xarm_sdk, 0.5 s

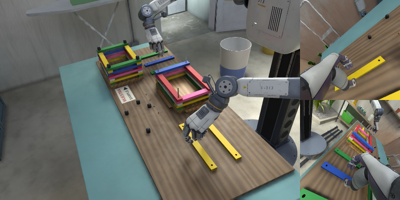R 430 -432 74, 1 1 -100, 10 99 1, 36, tips 15 21 124, 23 72 125, 6 72 125, -10 40 66, -21 39 59. L 620 184 65, 0 0 -100, -100 10 0, 36, tips 14 -21 124, 24 -72 125, 6 -72 125, -10 -40 66, -22 -40 60. Base. Camera 999 694 756, -31 -72 -63, -88 46 -10
right.set_servo_cartesian([430.4, -431.6, 74.3, 179.4, 0.2, 174.3])
right.set_gripper_position(320)
right.move_thumb(15.4, 21.0, 123.8)
right.move_index(23.5, 72.3, 125.0)
right.move_middle(6.1, 72.1, 125.4)
right.move_ring(-9.8, 40.5, 65.6)
right.move_little(-21.1, 39.0, 59.2)
left.set_servo_cartesian([619.5, 184.2, 65.3, -179.9, -0.2, -95.7])
left.set_gripper_position(320)
left.move_thumb(14.4, -20.9, 123.9)
left.move_index(24.0, -72.1, 124.9)
left.move_middle(6.0, -72.0, 125.1)
left.move_ring(-9.7, -39.9, 66.2)
left.move_little(-21.7, -39.5, 59.8)
base.move(0.0, 0.0, 0.0)

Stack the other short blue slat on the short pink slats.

right.set_servo_cartesian([429.9, -433.3, 64.9, 180.0, 0.0, 174.3])
right.set_gripper_position(323)
right.move_thumb(15.5, 20.9, 123.9)
right.move_index(23.4, 72.0, 125.9)
right.move_middle(6.0, 72.7, 124.6)
right.move_ring(-9.8, 40.5, 65.8)
right.move_little(-21.0, 39.3, 58.3)
left.set_servo_cartesian([619.5, 184.5, 65.3, -179.9, -0.3, -95.7])
left.set_gripper_position(322)
left.move_thumb(14.6, -20.5, 123.9)
left.move_index(24.0, -72.5, 124.9)
left.move_middle(6.0, -72.8, 125.1)
left.move_ring(-9.7, -40.0, 65.9)
left.move_little(-21.6, -39.5, 59.9)
base.move(0.0, 0.2, 0.0)
